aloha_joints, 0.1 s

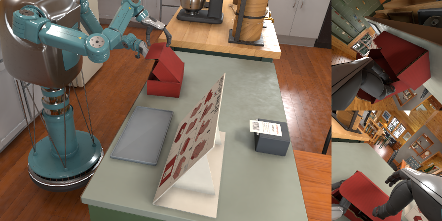R joints 84 7 -59 93 30 -103 61, 579 0 215, 11 -1 -99, 99 0 11, 75, tips 15 2 124, 21 91 125, 4 92 125. L joints 25 22 -33 112 7 -25 -68, 594 92 114, 99 10 -7, -10 99 0, 0, tips 16 -30 124, 21 -42 123, 4 -43 123. Torso joints 261. Base. Camera 788 -1330 739, -10 82 -56, 99 14 4
[0.428, 0.382, -0.569, 1.947, 0.129, -0.444, -1.190, 0.00, 0.016, -0.030, 0.124, 0.021, -0.042, 0.123, 0.004, -0.043, 0.123, 1.460, 0.115, -1.028, 1.621, 0.526, -1.798, 1.065, 0.78, 0.015, 0.002, 0.124, 0.021, 0.091, 0.125, 0.004, 0.092, 0.125, 0.261, 0.000, 0.000, 0.000]

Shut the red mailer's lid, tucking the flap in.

[0.430, 0.382, -0.570, 1.950, 0.131, -0.449, -1.190, 0.00, 0.018, -0.046, 0.119, 0.019, -0.031, 0.117, 0.004, -0.041, 0.122, 1.506, 0.113, -1.093, 1.466, 0.652, -1.705, 1.057, 0.78, 0.015, 0.002, 0.124, 0.021, 0.092, 0.125, 0.004, 0.092, 0.125, 0.260, 0.000, 0.000, 0.000]
